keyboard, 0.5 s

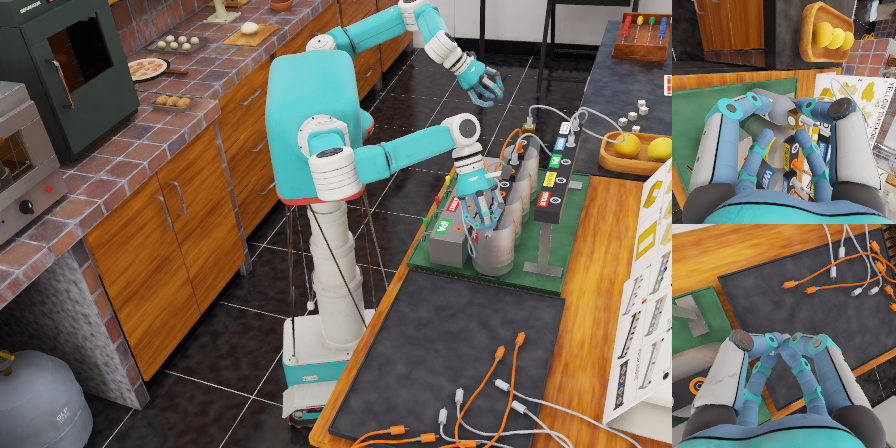R 230 907 1176, 21 85 -48, -98 19 -10, 2, tips 0 -10 121, 2 0 117, 0 6 118, -17 0 124. L 357 901 1769, 69 71 -12, 66 -56 49, 36, tips 0 25 123, 25 0 123, 0 -25 123, -25 0 123. Base. Camera 1138, -7 59 80, 99 11 0

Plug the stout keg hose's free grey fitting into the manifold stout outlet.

R> d55 r46 w46 i13 e15 l22 x2 thumb -1 0 2 ring 0 1 -1
